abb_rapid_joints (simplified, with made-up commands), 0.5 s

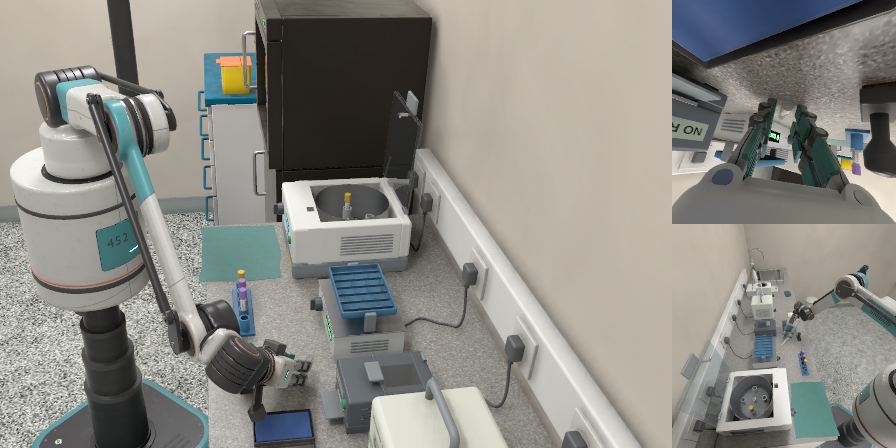R joints 20 80 139 46 110 72, 728 -66 942, -10 76 -65, -99 -13 0, 29. Torso joints 318. Camera 1344 -856 1863, -48 72 -51, 82 57 4
MoveAbsJ [19.6,80.0,139.0,46.5,110.1,71.6], v10, fine, tool0;
g_MoveTo 28.9;
Set_torso [318.0];

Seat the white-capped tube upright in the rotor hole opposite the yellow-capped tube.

MoveAbsJ [19.7,80.4,138.9,46.7,110.3,71.7], v10, fine, tool0;
g_MoveTo 18.7;
